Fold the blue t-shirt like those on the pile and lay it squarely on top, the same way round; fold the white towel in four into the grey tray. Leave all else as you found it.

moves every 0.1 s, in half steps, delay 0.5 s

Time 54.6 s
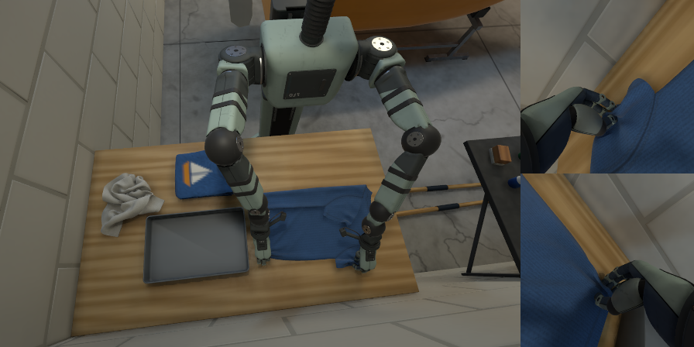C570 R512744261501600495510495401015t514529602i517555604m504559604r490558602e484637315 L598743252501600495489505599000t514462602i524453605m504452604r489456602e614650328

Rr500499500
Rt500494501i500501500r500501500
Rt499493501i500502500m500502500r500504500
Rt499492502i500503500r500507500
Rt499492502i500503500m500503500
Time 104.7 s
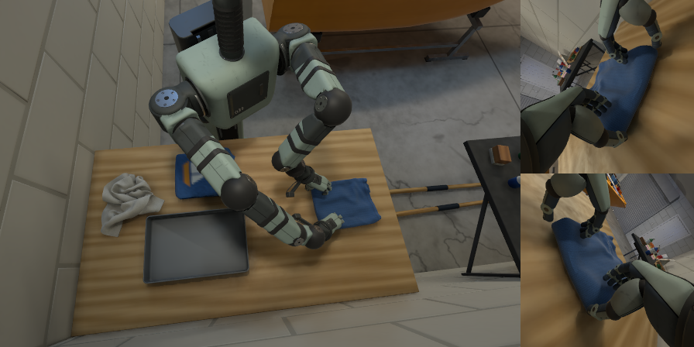C570 R570734285511599502583490554049t512509605i518570606m503570605r489571602e492648291 L564734317511599502403510522048t513491604i518430605m503430605r490429602e550633342

hold
R500506502 L500508502
R500514502 L503516503
R501518504 L505518503
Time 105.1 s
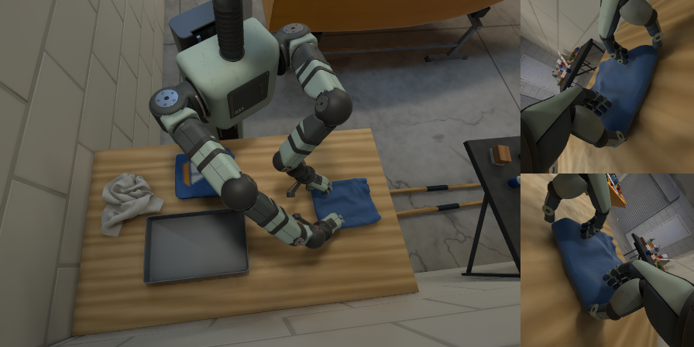C570 R570734285511599502583490554049t512509605i518570606m503570605r489571602e492648291 L564734317511599502403510522048t513491604i518430605m503430605r490429602e551633342

R500518502 L507516503
R500518502 L505518503
R498516502 L503518503
R499508504
L500502502
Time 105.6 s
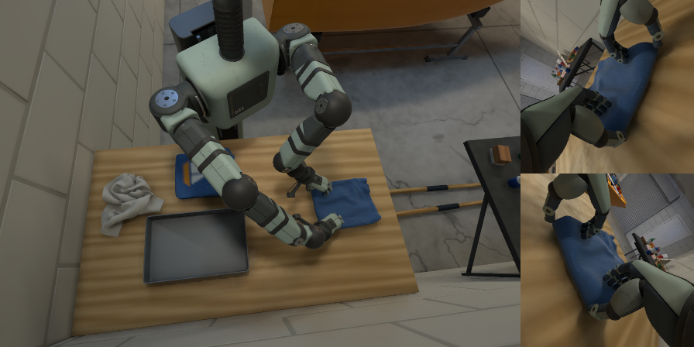C570 R570737285511599502583490554049t512509605i518570606m503570605r489571602e493650292 L565737317510599502403510523048t513491604i518430605m503430605r490429602e551634342

hold
R498498502
hold
hold
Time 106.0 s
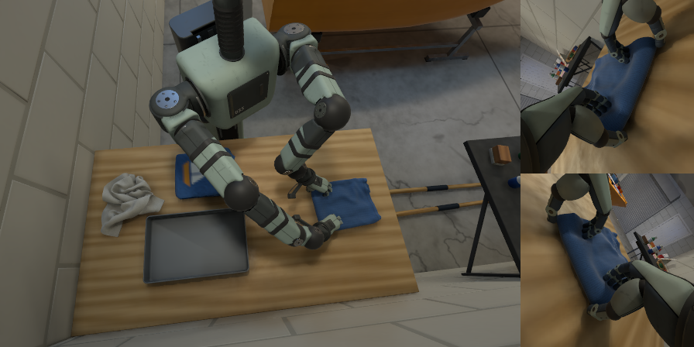C570 R570740285511599502583490554049t512509605i518570606m503570605r489571602e493654292 L566740317511599502403510523048t513491604i518430605m503430605r490429602e551637341

Li500499500
R498500502 L500502502
R498502502 L500504502
L500504502
R498502502 L500504502
L500506502
R501502504 L500506502
L500506502i499499501m501499501
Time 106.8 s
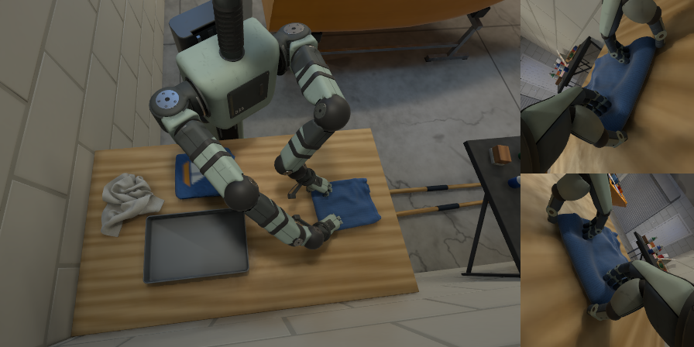C570 R570741285511599502583490554049t512509605i518570606m503570605r489571602e493654292 L566741317511599502403510523048t513491604i518430605m503430605r490429602e551638341

R500502502 L500504502500500502500
L498504502
R500502502
R500502502 L501506504m500499500
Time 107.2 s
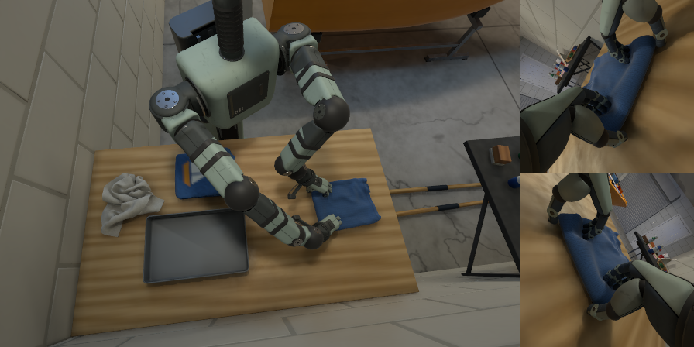C570 R570741285511599502583490554049t512509605i518570606m503570605r489571602e494655292 L566742317511599502403510523048t513491604i518430605m503430605r490429602e551639341

R499504504t500501500i500499500m500499500r500499500 Lt500498500m500501500r500501500
R501502504t501502500r500496500 Lt500499501i500498500m499500500r500502500
Rt501508500i500496500m500498500r500494500 Lt500494500i500501500m500502500r500505500
R500502502t500501500i500498500r500499500 L503504503t500499500i500499499m500501500r500501500
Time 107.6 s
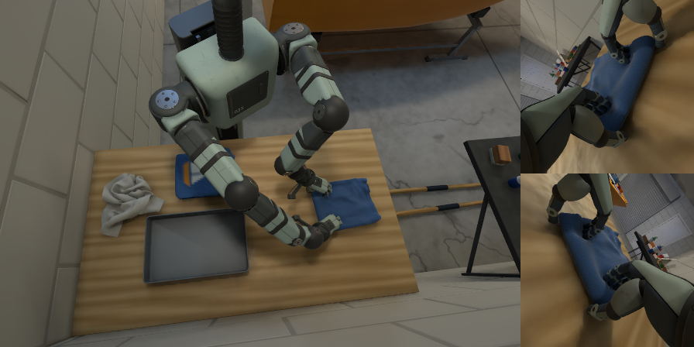C570 R570742285511599502583490554049t512509605i518570606m503570605r489571602e494656293 L566742317511599502403510523048t513491604i517430606m504430605r490429602e551639341

R500504502t500505500i500497500m500498500r500497500 Lt500499500i500502500m500503500r500502500
Rt500511498i500492499m500495499r500495500 Lt500498500i500501500m500501500r500503500
R500502502t501516497i500490499m500494499 L501506504t500492499i500504500m500502500r500504500
Rt501512498r500494500 Lt500499500i500502500r500501500
